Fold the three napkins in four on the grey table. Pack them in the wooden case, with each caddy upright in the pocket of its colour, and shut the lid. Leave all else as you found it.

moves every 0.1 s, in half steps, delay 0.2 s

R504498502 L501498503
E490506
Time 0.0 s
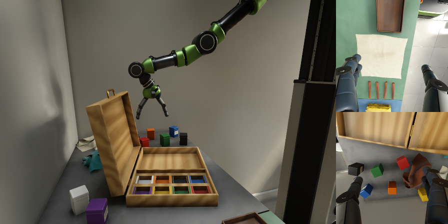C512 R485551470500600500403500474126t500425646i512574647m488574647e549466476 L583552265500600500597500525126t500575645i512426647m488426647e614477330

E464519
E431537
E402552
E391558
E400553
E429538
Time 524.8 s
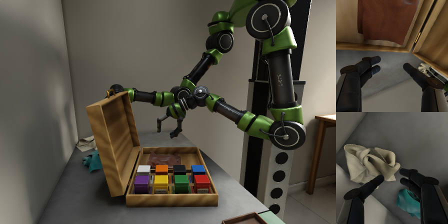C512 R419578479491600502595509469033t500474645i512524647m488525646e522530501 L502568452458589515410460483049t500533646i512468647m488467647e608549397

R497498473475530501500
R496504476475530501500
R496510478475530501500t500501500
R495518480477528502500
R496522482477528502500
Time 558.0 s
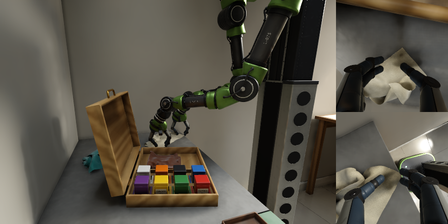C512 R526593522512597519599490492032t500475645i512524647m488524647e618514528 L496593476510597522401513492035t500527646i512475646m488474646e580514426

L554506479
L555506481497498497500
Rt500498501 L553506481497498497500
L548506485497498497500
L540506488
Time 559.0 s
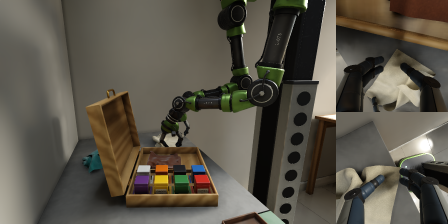C512 R526593522512597519599490492032t500475645i512524647m488524647e618514528 L510593470511597520401513490035t500527646i512475646m488474646e594517418

hold
L506504498t500500501
L512504498499498498500
L520504497
R504502499 L532504495497498497500t500500501
L544504493496498495500
R504504499 L550504493496498495500
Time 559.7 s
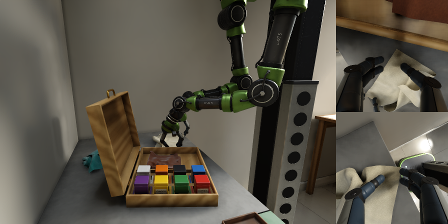C512 R526593522512597519599490492032t500475646i512524647m488524647e618514528 L511593470512597519402514489036t500527645i512475646m488474646e595517418

Rt500498500 L555504493496498495500
R504504501 L556506495496498495500
L556504497496498495500
R506502500499498498500 L555504499496498495500
R506504500 L555504499496496495500
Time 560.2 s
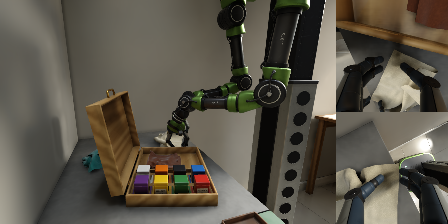C512 R526593522512597519599490492032t500475646i512524647m488524647e618514528 L519593469513598517402515488036t500527646i512475646m488474646e600517415

R509504501 L554504502
R511504500 L556504503497496497500
R513504502501498497500t500501501 L555506506497496497500
R516504503t500501500 L555504506
R517504505t500502500 L553504506497498497500
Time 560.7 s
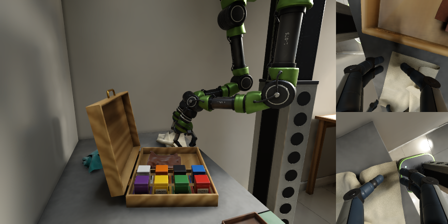C512 R526593522512598519599490492034t500473646i512524647m488524647e619514528 L529593469514598515402516485035t500527646i512475646m488474646e606518411

R518506504t500502500 L554504508496498495500t500499500
R518504504499498498500t500502500 L555504510
R520504503 L555504510497496497500
R521504505t500502500 L553504513
R523504505501498497500 L553504511497496497500t500501500
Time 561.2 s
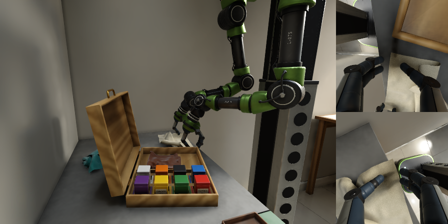C512 R529593522512597520599489493033t500474646i512524647m488524647e621514529 L539593470514598513403517483035t500526646i512475646m488474646e609517407

R521504505 L545504512
R518504504501498497500 L537504508
hold
R509504501
hold
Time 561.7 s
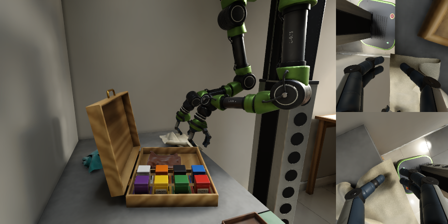C512 R532593523512597520599489495032t500476646i512524647m488524647e624513529 L548593472515598512403517481035t500526645i512475646m488474646e611517404

hold
hold
R506504500501498502500t500498500m500501500 L506506500500500500500t500502500i500499500m500499500
R509506501499498504500t500496500i500503500m500503500 L509506501499498504500t500505500i500497500m500497500
R513506502501496510500t500495500m500504500 L513506502500498511500t500505501
R515508501501496515500t500495500i500503499 L516508503499498515500t500507501i500496500m500496500
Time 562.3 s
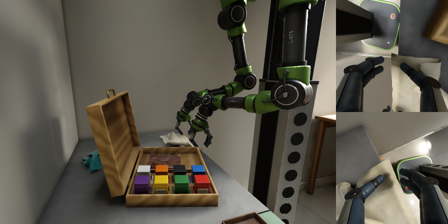C512 R533593523511597520599489496032t500475645i512524647m488524647e624512529 L549593472515598512403517481036t500527645i512474646m488474646e611517404

R516508503502496516500t500492500i500504499m500504500 L516508503498498518500t500507501i500497500
R516508503500496519500t500493501 L514510504498498518500t500507501i500496500m500496500
R514508504500494519500t500492500i500505500m500504500 L513510502498498518500t500506501
R511508502500494519500t500492500i500504500m500504499 L511510502498498518500t500506501i500497500m500497500
R511510502502494518500m500503500 L511510500496498518500
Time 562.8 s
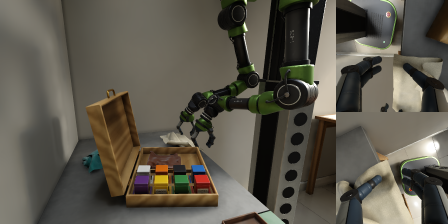C512 R535594523502598521600499498043t500469645i512529646m488529647e630510532 L551594473505599511402507480046t500533645i512470646m488470646e612516400

R509508501500496519500t500495500i500502500m500503500 L509512501496498518500t500505500i500498500m500498500
R509508501500496519500t500498500 L509512501496498518500
R507508502500496519500t500499501i500502500 L507512502496498518500i500498500m500498500
R507508502500494519500t500502501m500501500 L507510502496498518500
R507508502501494521500t500503500 L507510502496498518500t500500501
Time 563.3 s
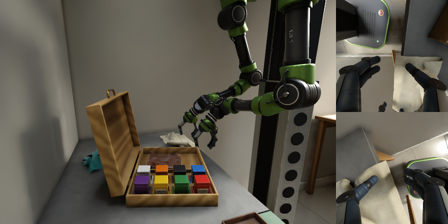C512 R537596524487597522599513501056t500460645i512533646m488534647e635507535 L553595473490599508403492478055t500539646i512467646m488467646e611516398

R507508502499496522500t500504500 L507510502496498518500t500499500
R506508500499496520500t500504500 L505510502496498518500t500498500
R504506501499496520500t500504500 L505510502496498518500t500497500
R504508501500494519500 L504508501496498518500t500496500
R504508501500494519500 L504508501496498518500t500496500
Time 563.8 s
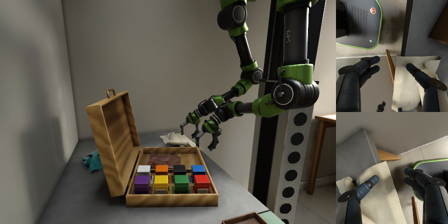C512 R537597524473594521596526504054t500463646i512534646m488534647e638505539 L554597473477597505405479477057t500540646i512466646m488466646e609516398

R504508501500494519500t500502500i500499500m500499500 L503508501496498518500t500496499i500501500m500501500
R503508501500496519500 L503508501497498520500i500503500m500503500
R503506501501496521500t500501500 L503508501495498521500t500497500i500501500m500501500
R501506502499496522500t500501500 L503508501495498521500t500497500i500502500m500502500
R501506502499496520500 L501506502496498518500t500499500i500499500m500499500
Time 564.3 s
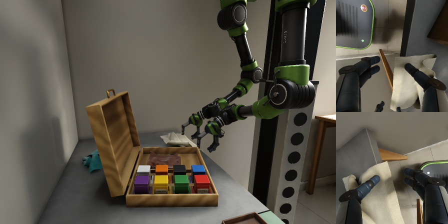C512 R538598525461590520592538508052t500465646i512534646m488534647e640504542 L554598474464593502409466477052t500536645i512467646m488467646e607517399

R500506500500496517500 L501506502497498516500t500499500
R500504500500496513500t500501500 L500504500498500511500t500499500i500499500
L500502500498500507500
R499502498499498504500 L500502500499500504500
R499500498t500501500
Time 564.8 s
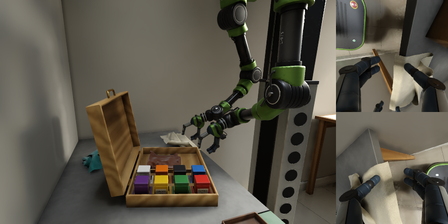C512 R538599525450584519587549510051t500465646i512534646m488533647e639504544 L554599474453588500414455477052t500535645i512467646m488466646e605517402

Lt500499500
hold
hold
hold
Lt500498501
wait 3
R499500503501500502500t500500499i500501500m500501500 L499502498498500501500t500499500
R498500505499498504500t500497499i500503500m500503500 L497502499499498503500t500502499i500497500m500498500
R494498508501496508500 L495502498498498507500
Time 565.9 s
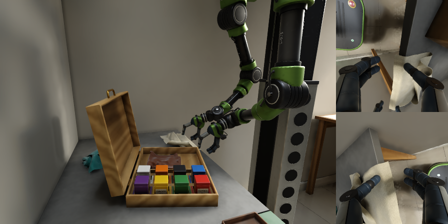C512 R537599525449584519586550511051t500466646i512534646m488533647e639504544 L554599474452588500415453477051t500534646i512467646m488466646e605517403

R495498510500494511500t500495500i500504500m500504500 L492500496497496510500t500504499i500496500m500497500
R497498510500494513500t500497501 L492498494496496512500t500504500m500497500
R498498507500492513500t500496501i500503500m500504500 L490498495496496512500t500504500i500496500m500496500
R494498502500494511500 L487498494498498511500
R490498497501494508500t500498500i500503500m500503500 L483498495499498509500t500503500i500497500m500497500
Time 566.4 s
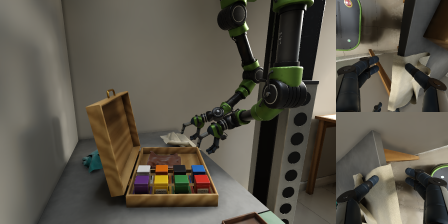C512 R536599527444581518583555513058t500462645i512537646m488537647e642504538 L553599474448585497417449476057t500538645i512463646m488464646e604517405

R485498495501496508500 L483498493499498509500
R483496493500498506500t500498500i500503500m500502500 L481498494498500507500t500502500i500498500m500497500
R480498492500498506500 L483498493498500507500
R480498492500498506500t500498500i500502500m500502500 L483496493498500505500t500502500i500498500m500497500
R480498492 L483498493498500505500
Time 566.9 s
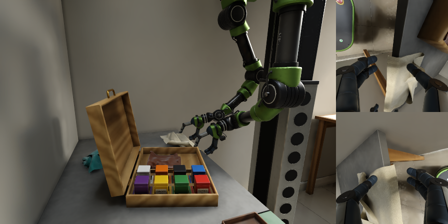C512 R534598526438577516579560515065t500459646i512540646m488540647e642504532 L550598473443582495421443476065t500542645i512460646m488460646e604517407

R481498494499500504500 L483498493499500504500
R481498494 L481500494499500504500
R481500494 L481500494
R481500494 L481500494
R481500494t500503500i500497500m500497500 L481498494t500497500i500503500m500503500
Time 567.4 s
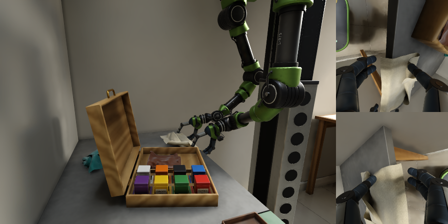C512 R531598525436575516577562516068t500457646i512542646m488542647e639506533 L546598472440580495423441476068t500543645i512458646m488458646e605517407

R485496495t500504500 L483496495t500495500m500504500
R490494495t500503500i500497500m500497500 L489494498501500497500t500497500i500503500
R495492498499500498500t500503500i500497500m500497500 L495492498t500497500i500503500
R499490498t500509499i500493500m500493500 L499490498t500491499i500508500m500507500
Rt500503500i500498500m500498500 L502492499t500485498i500511499m500511499
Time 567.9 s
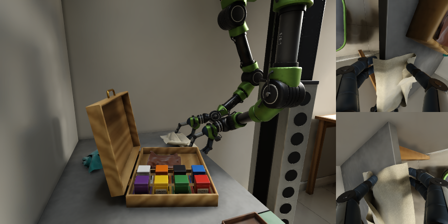C512 R527598524436575516577562516063t500460646i512540646m488540647e637507533 L543598471440580495423440477062t500540645i512460646m488460646e605517407

Rt500499500 Li500511499m500511499
Rt500497500 Lt500494499i500508499m500506499
Rt500498500 Lt500499501m500505500
Lt500512502i500496500m500494501
Lm500493501
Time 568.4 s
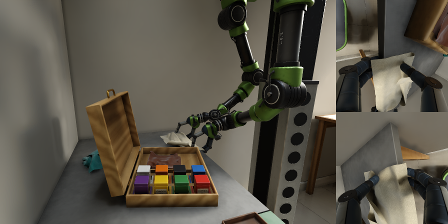C512 R527596524436576515577562515057t500463645i512537646m488537647e638507533 L543596471441580495423441476041t500526644i512467646m488469646e605517406

Li500495501m500492501
Lm500497500
Li500499500
Rt500501500i500499500m500498500 Lt500499500i500502500m500502500
R502498499t500503500i500498500 L502498499t500497499i500503499
